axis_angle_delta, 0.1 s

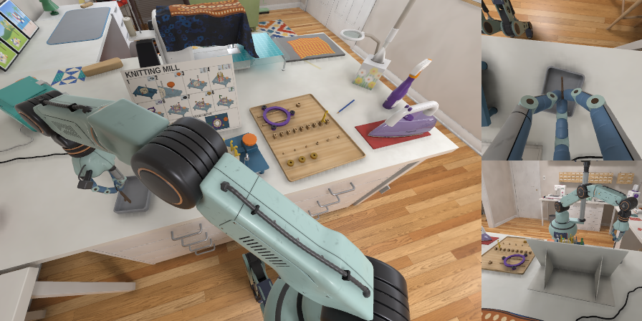R 395 476 132, -21 -1 -98, 44 89 -10, 1, tips 0 -7 147, 9 5 147, -6 4 146. Camera 49 189 642, 53 -16 -83, -30 -96 0

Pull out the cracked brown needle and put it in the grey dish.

position: 0.1 0.2 -2.1; gripper: 0.0; thumb: 0.1 0.6 -0.3; index: -0.7 -0.6 -0.4; middle: 0.4 -0.3 -0.2
